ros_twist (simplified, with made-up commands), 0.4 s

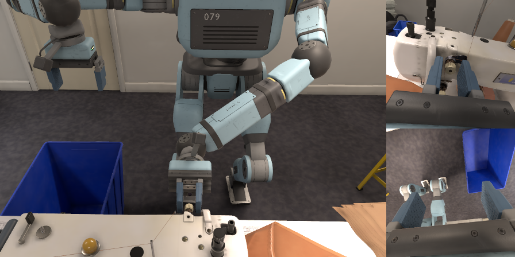R 586 -397 1121, 0 0 -100, 0 -100 0, 94. L 811 -131 966, 100 0 0, 0 -100 0, 27. Camera 1215 -118 1467, -80 -1 -60, -2 100 0

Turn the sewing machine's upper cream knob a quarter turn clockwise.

right_twist: {linear: {x: 0.000, y: 0.000, z: 0.000}, angular: {x: 0.00, y: 0.00, z: 0.00}}
right_gripper: {position: 0.094}
left_twist: {linear: {x: 0.000, y: 0.001, z: 0.000}, angular: {x: 0.05, y: 0.00, z: 0.00}}
left_gripper: {position: 0.000}
